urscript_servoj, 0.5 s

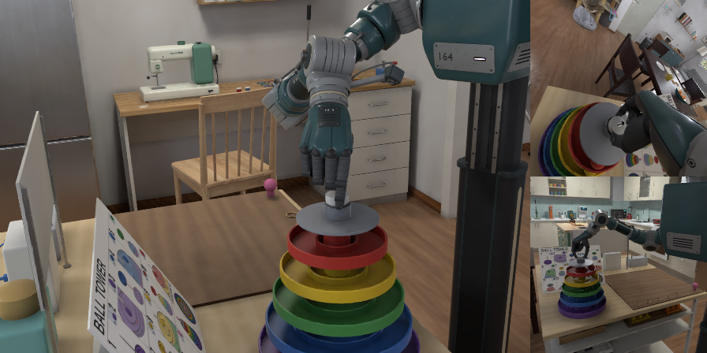R joints 55 17 -53 98 44 -80 20, 562 84 294, -1 1 -100, 76 65 0, 17, tips 10 25 124, 16 69 125, 6 45 69, -10 42 63, -21 40 57. Torso joints 793. Base. Camera 1191 636 616, -62 -71 -33, -74 67 -5
servoj([0.9564, 0.2912, -0.9252, 1.7049, 0.7630, -1.4018, 0.3501])
rq_move(209)
set_thumb([0.010, 0.025, 0.124])
set_index([0.016, 0.069, 0.125])
set_middle([0.006, 0.045, 0.069])
set_ring([-0.010, 0.042, 0.063])
set_little([-0.021, 0.040, 0.057])
set_torso([0.793])
set_base([0.000, 0.000, 0.0000])

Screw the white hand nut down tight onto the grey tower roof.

servoj([0.9573, 0.2904, -0.9257, 1.7049, 0.7595, -1.4055, 0.3552])
rq_move(191)
set_thumb([0.015, 0.021, 0.124])
set_index([0.015, 0.074, 0.126])
set_middle([0.006, 0.045, 0.068])
set_ring([-0.010, 0.042, 0.062])
set_little([-0.022, 0.040, 0.057])
set_base([0.000, 0.000, -0.0005])
